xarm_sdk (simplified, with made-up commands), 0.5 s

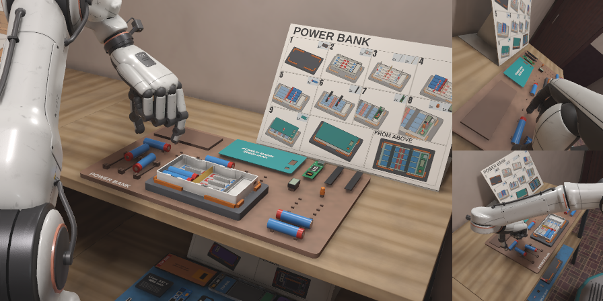R 684 133 54, 0 0 -100, -16 -99 0, 49, tips 22 18 177, 21 115 178, 9 62 106, -14 57 94, -30 55 85. Camera -298 -366 527, 86 29 -43, 34 -94 4
arm.set_servo_cartesian([683.8, 132.8, 54.2, 179.9, 0.1, -9.4])
arm.set_gripper_position(305)
arm.move_thumb(21.5, 18.1, 176.6)
arm.move_index(21.4, 114.6, 177.9)
arm.move_middle(8.7, 62.0, 105.6)
arm.move_ring(-13.9, 57.4, 94.2)
arm.move_little(-30.3, 55.4, 84.8)

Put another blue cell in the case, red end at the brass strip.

arm.set_servo_cartesian([682.6, 132.5, 46.5, 179.9, 0.1, -9.4])
arm.move_thumb(21.4, 17.8, 176.6)
arm.move_index(21.2, 114.4, 178.0)
arm.move_middle(8.7, 62.2, 105.4)
arm.move_ring(-13.9, 57.5, 94.4)
arm.move_little(-29.9, 56.1, 84.6)
